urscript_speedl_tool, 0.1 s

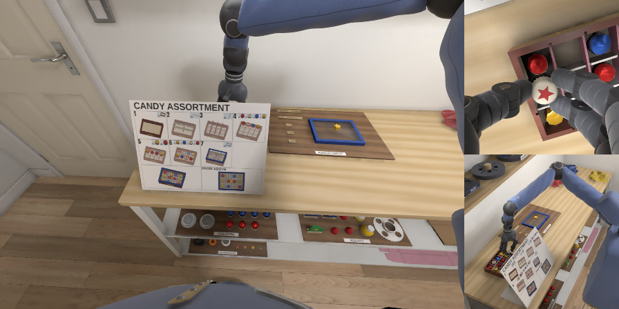R -7 462 606, -7 100 3, -92 -7 39, 17, tips 0 -20 177, 15 19 178, -15 20 178. Base. Camera 555, 0 75 67, 100 0 0

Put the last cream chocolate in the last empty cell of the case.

speedl(in_tool([0.072, 0.086, 0.046, -0.02, 0.01, 0.07]), a=5)
rq_move(251)
set_thumb([0.000, 0.000, 0.000])
set_index([0.000, 0.000, 0.000])
set_middle([0.000, 0.000, 0.000])
set_base([0.000, 0.000, 0.00])
